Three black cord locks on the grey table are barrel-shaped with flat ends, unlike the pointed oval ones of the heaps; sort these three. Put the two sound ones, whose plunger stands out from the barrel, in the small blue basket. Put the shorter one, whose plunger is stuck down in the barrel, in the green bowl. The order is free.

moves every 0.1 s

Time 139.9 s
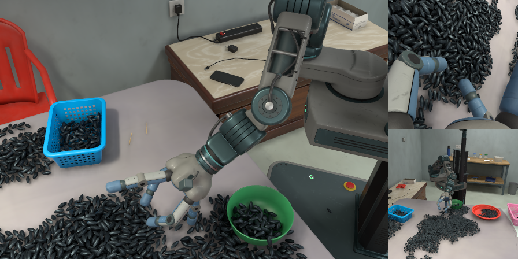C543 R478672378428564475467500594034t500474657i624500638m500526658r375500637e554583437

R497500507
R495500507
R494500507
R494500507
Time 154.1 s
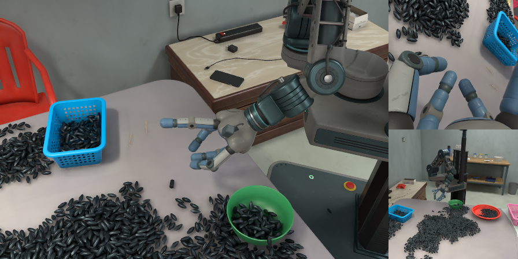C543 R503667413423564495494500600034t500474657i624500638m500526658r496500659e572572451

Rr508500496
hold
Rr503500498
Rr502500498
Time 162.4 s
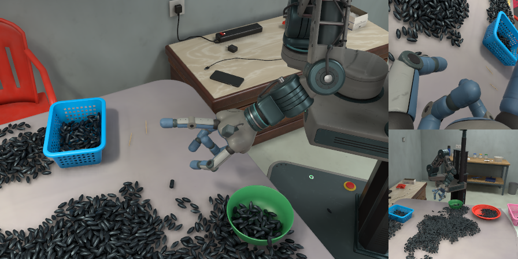C543 R503667413423564495494500600034t500474657i624500638m500526658r524500601e572572451

Rr499500497
hold
hold
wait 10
R500507499500502499500
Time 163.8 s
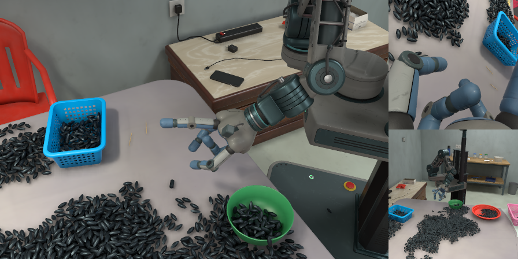C543 R503667413423564495494500600034t500474657i624500638m500526658r523500598e572572451

R499515497500504498500
R498523495500506497500
R497529495500507497500
R498529496500507497500
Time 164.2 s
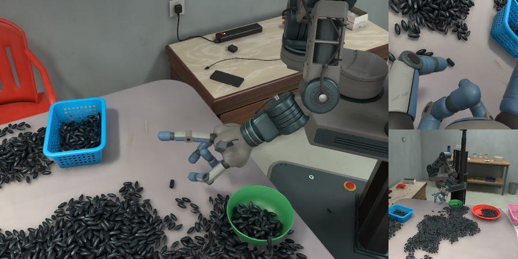C543 R502676411425567501502500600034t500474657i624500638m500526658r523500598e570577444

R498526496500507497500
R499519497500505498500
R499513498500503498500
R499507499
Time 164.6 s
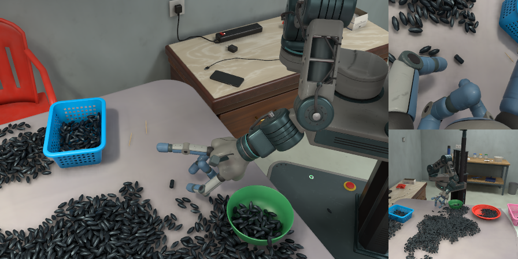C543 R501685410428569507510499600034t500474657i624500638m500526658r523500598e568583438

hold
hold
hold
hold
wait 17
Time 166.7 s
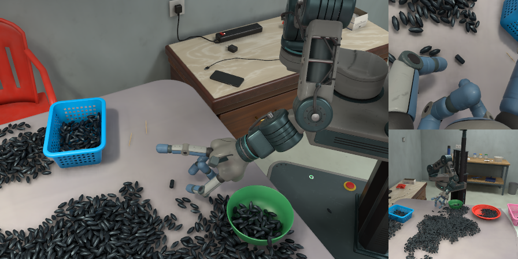C543 R501685410428569507510500600034t500474657i624500638m500526658r523500598e567584438

hold
hold
hold
R492501503
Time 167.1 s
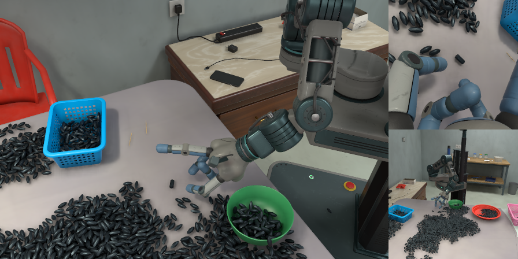C543 R501685410428569507510500600034t500474657i624500638m500526658r523500598e567584438

R483504506
R477507509
R478508508
R481509507
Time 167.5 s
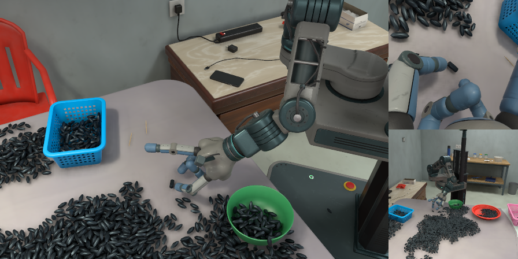C543 R493688413428569507510499600034t500474657i624500638m500526658r523500598e562586438

R485511505
R491512503
R496509501
R499505500
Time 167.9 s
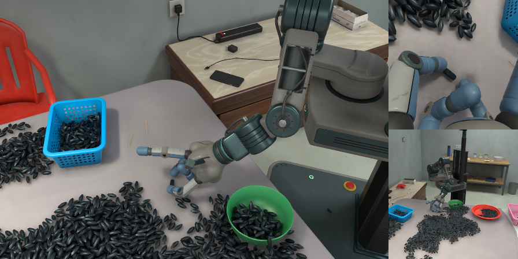C543 R489692414429570507510499600034t500474657i624500638m500526658r523500598e558589437

hold
hold
R500500500500499500500
hold
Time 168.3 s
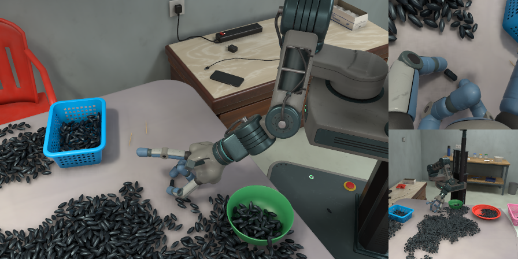C543 R489693414428569507509500600034t500474657i624500638m500526658r523500598e558590437

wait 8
Rt500504501m500497501
hold
Rt500504501
Rt500505500m500497500
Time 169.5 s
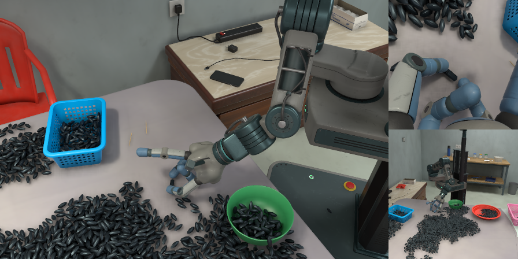C543 R489692414428569507509500600028t500478658i624500638m500524658r523500598e558589438

Rt500506499m500497500
Rt500507499
Rm500497500
Rt500502500m500496500
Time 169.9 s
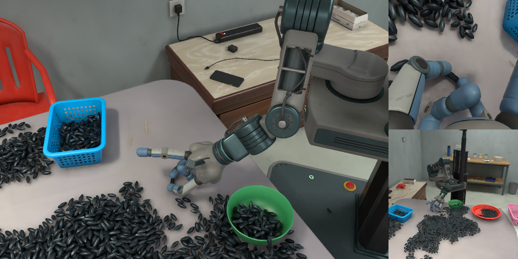C543 R489692414428569507509500600020t500484658i624500638m500522659r523500598e558589438

Rt500500499
Rt500498499m500494499
Rt500496499m500492497
hold
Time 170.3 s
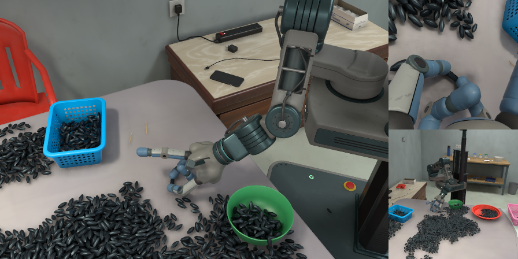C543 R489692414428569507509499600020t500481658i624500638m500521659r523500598e558589438

Rt500499499
Rt500503499
Rt500506500m500498499
Rt500504501m500500499
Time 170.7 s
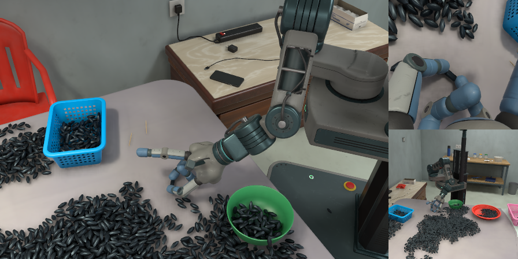C543 R489693414428569507509500600020t500479657i624500638m500517658r523500598e558589437

Rt500504501m500501500
Rt500506500m500501499
Rt500507498m500499499
hold
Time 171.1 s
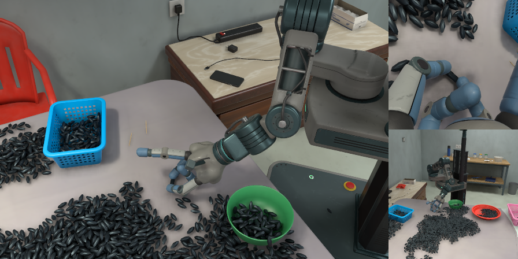C543 R489692414428569506509500600020t500483659i624500638m500522658r523500598e558589438

hold
hold
Rt500496500m500495499
hold
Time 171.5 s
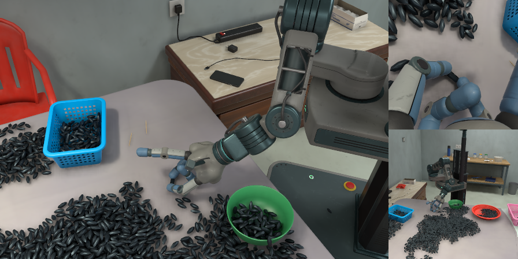C543 R489692414428569507509500600020t500482658i624500638m500521659r523500598e558589438

Rt500496500m500494499
Rt500496499m500493498
Rt500498499m500493497
Rt500501498
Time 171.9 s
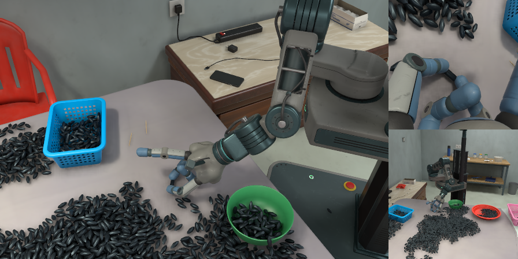C543 R489693414428569507509500600020t500478658i624500638m500516657r523500598e558589438

Rt500506498m500497498
Rt500507499m500499499
Rt500504501m500501500
Rt500504501m500500499
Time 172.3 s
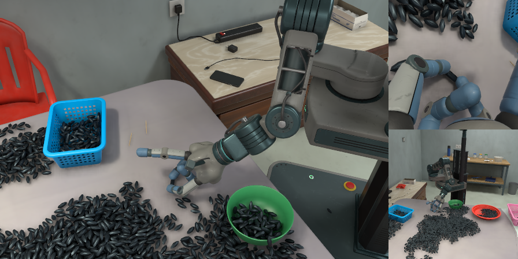C543 R489692414428569506509500600020t500481658i624500638m500519658r523500598e558589438

Rt500505500
hold
hold
hold
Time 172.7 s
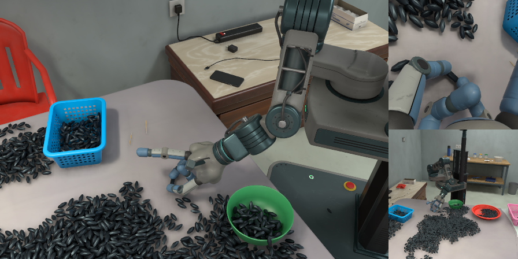C543 R489692414428569506509500600020t500483659i624500638m500521658r523500598e558589438

hold
hold
hold
hold
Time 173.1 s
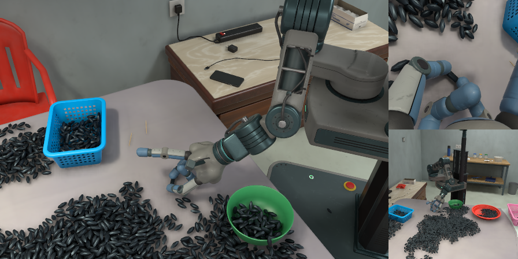C543 R489692414428569506509500600020t500483659i624500638m500521658r523500598e558589438

hold
hold
hold
hold
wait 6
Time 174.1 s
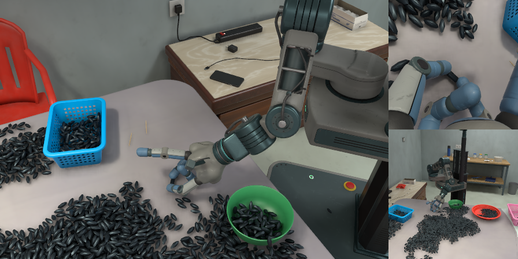C543 R489692414428569506509500600020t500483659i624500638m500521658r523500598e558589438

hold
hold
hold
hold
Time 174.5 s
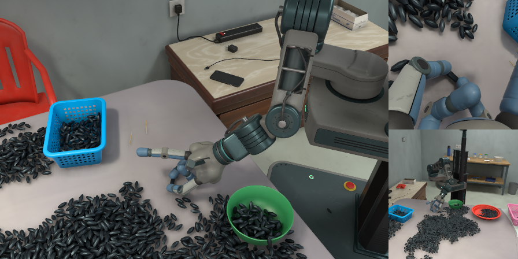C543 R489692414428569506509500600020t500483659i624500638m500521658r523500598e558589438

hold
hold
hold
hold
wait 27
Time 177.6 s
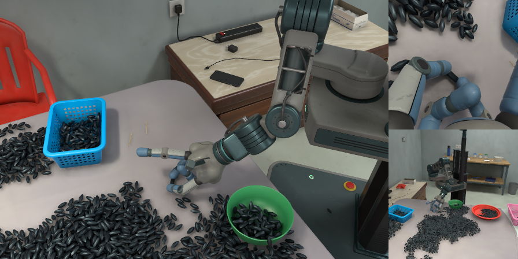C543 R489692414428569506509500600020t500483659i624500638m500521658r523500598e558589438

hold
hold
hold
hold
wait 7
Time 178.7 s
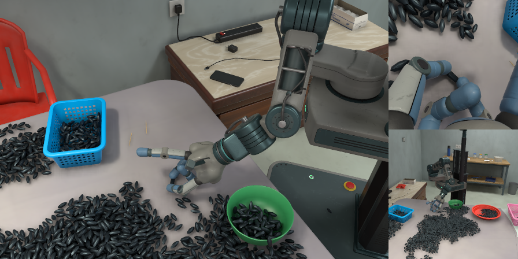C543 R489692414428569506509500600020t500483659i624500638m500521658r523500598e558589438

hold
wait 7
R500500501
R500496500
R500491500
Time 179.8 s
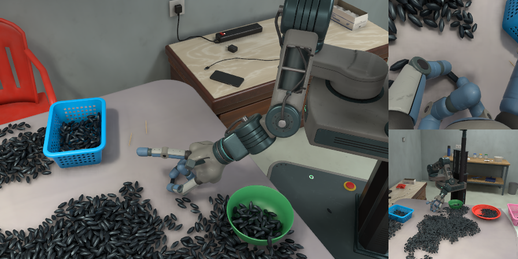C543 R489692414428569507509500600019t500483659i624500638m500521658r523500598e558589438

R500486499
R500483500
R500481500
R500483500
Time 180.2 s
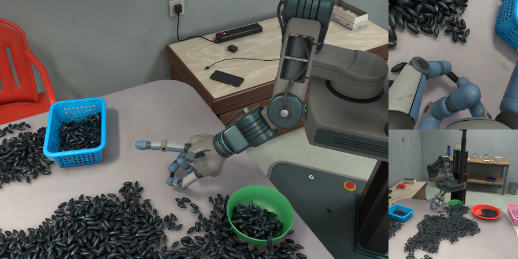C543 R489685414428569506509500600019t500483659i624500638m500521658r523500598e560584441

R500489500
hold
hold
hold
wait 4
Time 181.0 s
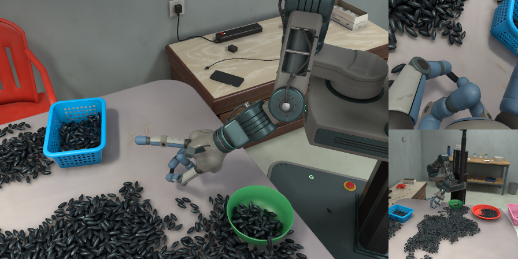C543 R489682414428569507509500600019t500483659i624500638m500521658r523500598e560583442

R504494497500499501500
R510487493500496501500
R518480487500493501500
R524476483500491501500
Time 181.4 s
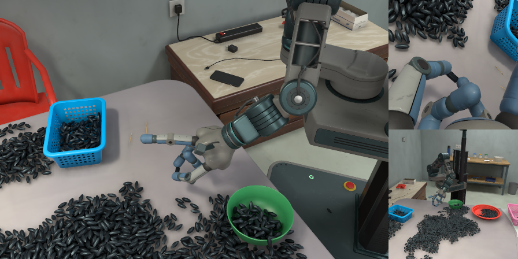C543 R494676410427568501502500600019t500483659i624500638m500521658r523500598e563579444

R532476476500487501500
R539480472500484502500
R543488469500483502500
R545496467500482502500
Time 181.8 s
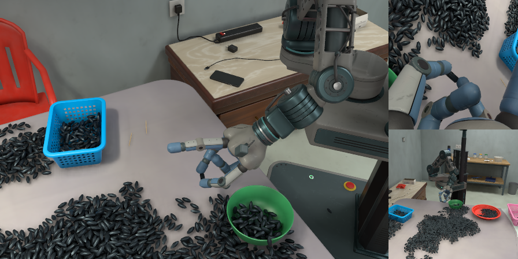C543 R510669398427566484479500598019t500483659i624500638m500521658r523500598e573573447

R545502467499482502500
R544504468499482502500
R539507471499484501500
R533510476500487501500
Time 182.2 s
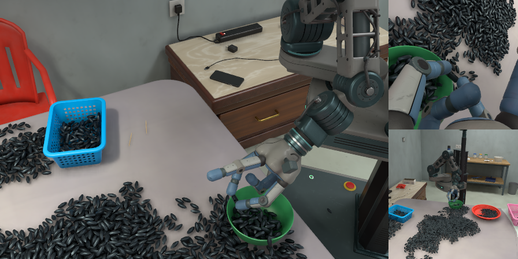C543 R528671384431564466455500590019t500483659i624500638m500521658r523500598e581573444

R524510483500491501500
R516507488499493501500
R508504494
hold
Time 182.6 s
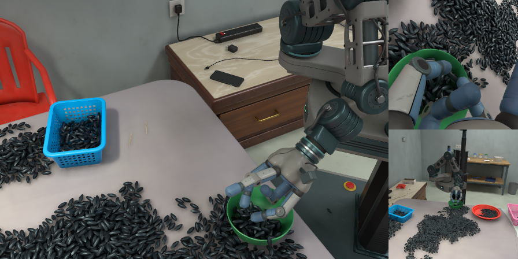C543 R534674380433563460449500586019t500483659i624500638m500521658r523500598e584576441

hold
hold
hold
hold
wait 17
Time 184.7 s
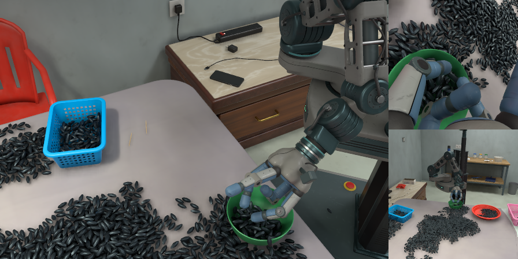C543 R534674380434563460449500586019t500483659i624500638m500521658r523500598e584576442

hold
hold
hold
hold
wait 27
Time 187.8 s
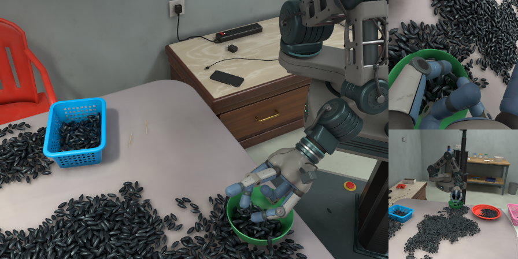C543 R534674380434563460449500586019t500483659i624500638m500521658r523500598e584576442

hold
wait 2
R500506500501500497500
R500513500503500495500
R499517500504500494500
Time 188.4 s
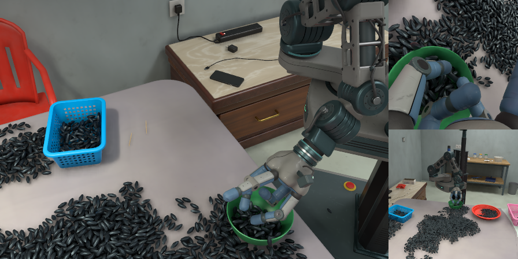C543 R534678380436567462449500586019t500483659i624500638m500521658r523500598e583576441

R500517500504500494500
R500513501503500495500
R500510500502500496500
hold
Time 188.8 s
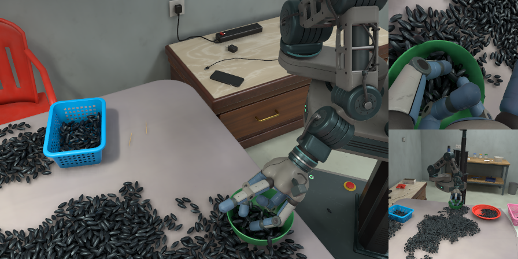C543 R534683380441573465449500586019t500483659i624500638m500521658r523500598e580577439

R500502500
hold
hold
hold
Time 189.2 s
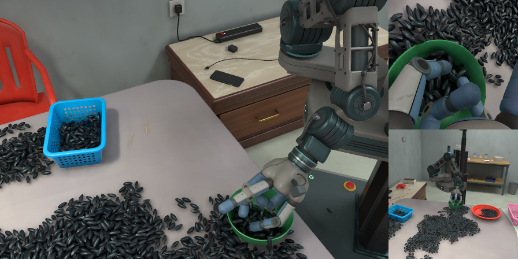C543 R534683380441573465449500586019t500483659i624500638m500521658r523500598e580577439

hold
hold
hold
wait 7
Rt500496500m500503500
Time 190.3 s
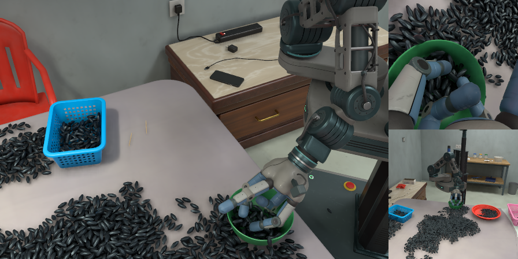C543 R534683380441573465449500586020t500483659i624500638m500521658r523500598e580577439

hold
Rt500496499m500503500
Rt500496499m500503500
Rt500496499m500503500
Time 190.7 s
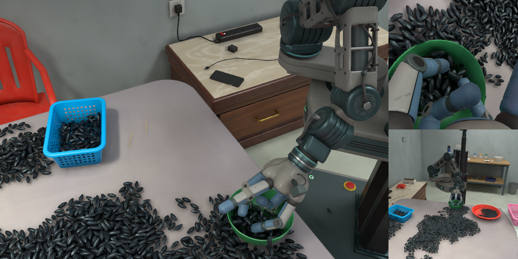C543 R534683380441573465449500586028t500478658i624500638m500525658r523500598e580577439

Rt500495500
Rt500496500
hold
hold
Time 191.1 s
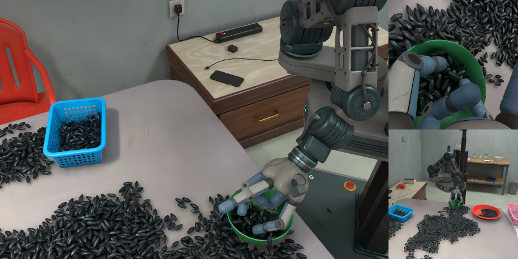C543 R534683380441573465449500586034t500473658i624500638m500526658r523500598e580577439

hold
hold
hold
hold
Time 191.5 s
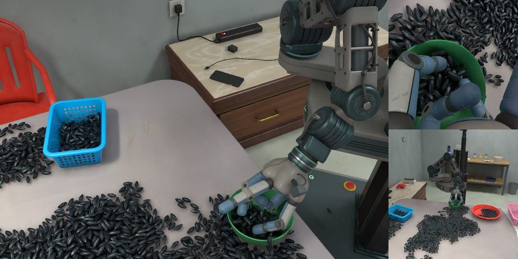C543 R534683380441573465449500586034t500473658i624500638m500526658r523500598e580577439

hold
hold
hold
hold
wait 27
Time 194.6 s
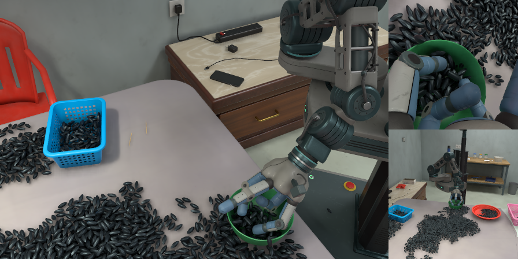C543 R534683380441573465449500586034t500473658i624500638m500526658r523500598e580577439

hold
hold
hold
hold
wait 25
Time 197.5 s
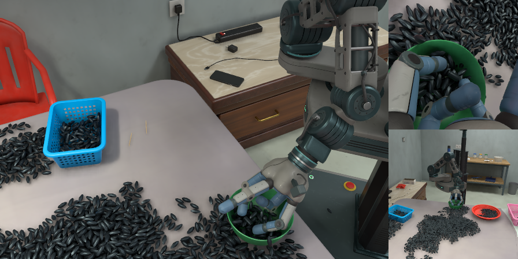C543 R534683380441573465449500586034t500473658i624500638m500526658r523500598e580577439

hold
hold
hold
R500492500498500502500
R499483501497499505500
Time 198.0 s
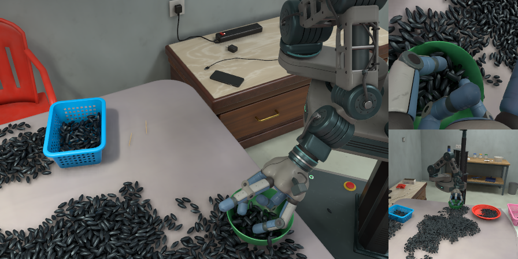C543 R534681380440571464448500586034t500473658i624500638m500526658r523500598e580577439

R493473507496495507500
R483468514496491506500
R474473522498487502500
R468483528501484499500
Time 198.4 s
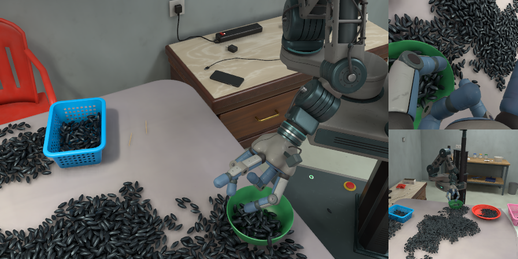C543 R526670386442566452436500577035t500473658i624500638m500526658r523500598e577570451

R465492530503482497500
R465496530503482497500
R465501529503482497500
R466506529503482497500
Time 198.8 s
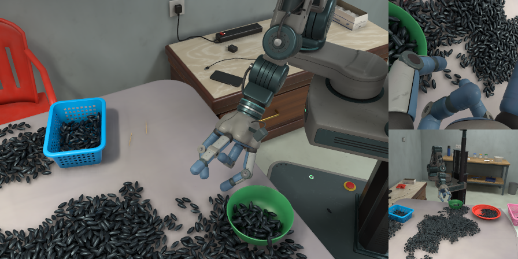C543 R514669397455570444421498561035t500473658i624500638m500527658r523500598e564564468

R466515528502482497500
R469524526502483497500
R474529521502486497500
R481529515501490498500
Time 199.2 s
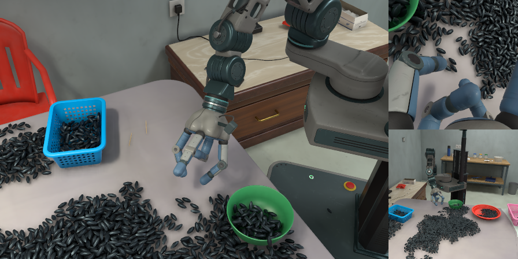C543 R501679408472574438408499540035t500473658i624500638m500527658r523500598e548570476

R488523510500493499500
R492516507500496499500
R496508504
hold
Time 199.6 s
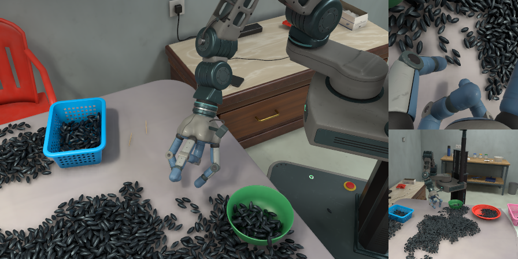C543 R498685410476574437406500535035t500473658i624500638m500527658r523500598e541576477

hold
hold
hold
Rt500505500m500497500
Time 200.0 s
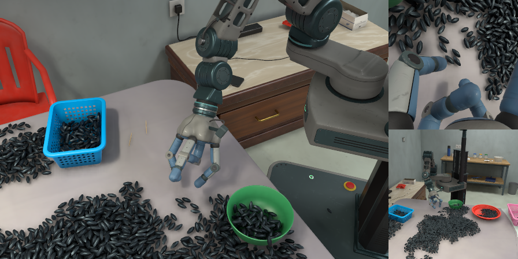C543 R498685410476574437407500535034t500473658i624500638m500527658r523500598e540576477

Rt500504501
Rt500504501
Rt500504501m500497501
Rt500506500m500497501
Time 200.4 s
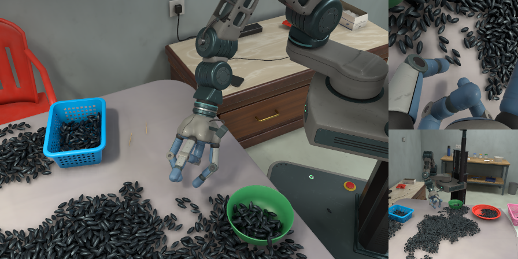C543 R498685410476574437407500536025t500479659i624500638m500523658r523500598e540576477

Rt500507499m500497500
Rt500506499m500497501
Rt500504499m500497500
Rm500496500
Rm500495499
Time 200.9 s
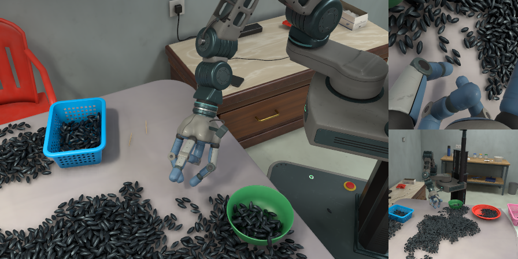C543 R498685410476574437407500536014t500486658i624500638m500519659r523500598e540576477

Rm500495499
Rm500496499
hold
hold
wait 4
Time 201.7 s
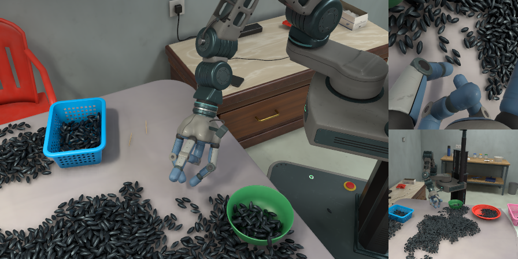C543 R498685410476574437407500536009t500486658i624500638m500514658r523500598e540576477

R499512496
R497522491
R496520486
R496510484
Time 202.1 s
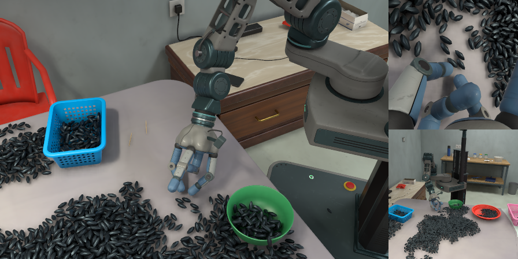C543 R497691407477574437406500535009t500486658i624500638m500514658r523500598e537581473

R496503483500500501500
R495501482
R495500482
R495500481
